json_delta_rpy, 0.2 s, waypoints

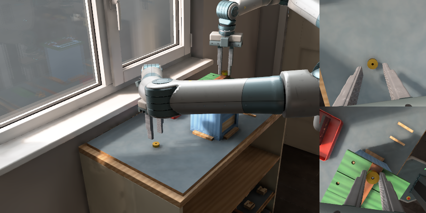R 548 -164 263, 0 0 -100, -97 -26 0, 29. L 692 161 82, 0 0 -100, -10 -100 0, 47. Base. Camera -33 1121 816, 52 -72 -45, -82 -57 -4

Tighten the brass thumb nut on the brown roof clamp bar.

{"right": {"position": {"x": 0.2, "y": -0.2, "z": 0.4}, "rotation": {"roll": 0.0, "pitch": 0.0, "yaw": -38.5}, "grip": 0.14}, "left": {"position": {"x": 0.1, "y": 0.0, "z": 0.0}}, "base": {"forward": 0.1, "left": 0.0, "turn_left": 0.0}}
